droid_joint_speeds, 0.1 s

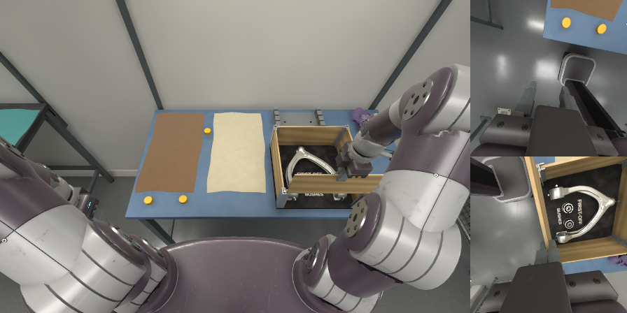R joints 27 10 29 108 1 32 -117, 353 -336 272, 0 1 -100, 100 0 0, 5. L joints 54 -11 50 110 0 31 -54, 217 404 268, 0 0 -100, 0 -100 0, 48. Torso joints 826. Base. Head 0 56. Camera 12 0 890, 56 0 -83, 0 -100 0

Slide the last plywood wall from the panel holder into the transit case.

[0.00, 0.04, 0.03, -0.01, 0.00, -0.06, 0.00, 1.00, 0.00, 0.00, 0.00, 0.00, 0.00, 0.00, 0.00, 0.49, 0.000, 0.000, 0.000, 0.00, 0.00, 0.00]
